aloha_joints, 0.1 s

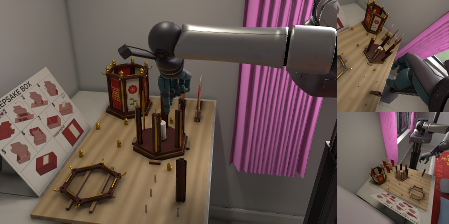R joints -78 92 -88 91 57 82 83, 483 156 306, 0 1 -100, -5 -100 -1, 19, tips 15 23 125, 15 70 125, 7 44 75, -10 40 66, -22 39 60. Torso joints 967. Base. Camera 382 906 696, 12 -87 -48, -99 -13 0
[-1.367, 1.613, -1.536, 1.591, 0.990, 1.438, 1.451, 0.20, 0.015, 0.023, 0.125, 0.015, 0.070, 0.125, 0.007, 0.044, 0.075, -0.010, 0.040, 0.066, -0.022, 0.039, 0.060, 0.967, 0.000, 0.000, 0.000]

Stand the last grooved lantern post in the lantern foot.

[-1.497, 1.618, -1.537, 1.592, 0.981, 1.507, 1.540, 0.20, 0.015, 0.022, 0.125, 0.015, 0.070, 0.126, 0.006, 0.044, 0.075, -0.010, 0.041, 0.067, -0.021, 0.039, 0.059, 0.969, 0.000, 0.000, 0.000]
